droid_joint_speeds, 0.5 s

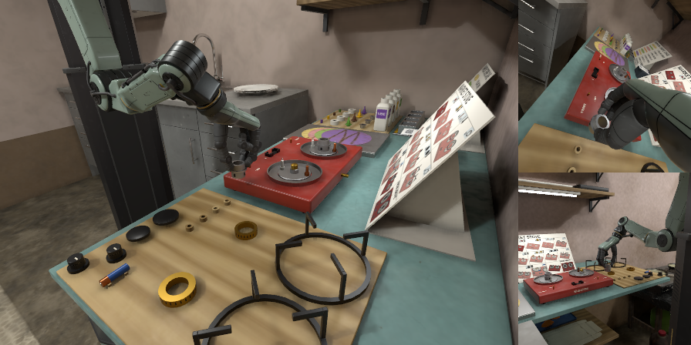R joints -34 13 94 37 -100 -74, 391 354 114, 0 -2 -100, -46 89 -1, 27, tips 20 33 148, 31 79 150, 8 79 149, -13 52 68. Torso joints 755. Base. Camera 1005 258 373, -88 21 -43, 26 97 -4

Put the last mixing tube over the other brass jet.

[-0.34, 0.42, -0.45, -0.04, 0.09, 0.08, 0.89, 0.000, 0.001, -0.002, 0.000, 0.000, 0.000, 0.000, 0.000, 0.000, 0.000, 0.000, 0.000, 0.000, 0.000, 0.000, 0.000]
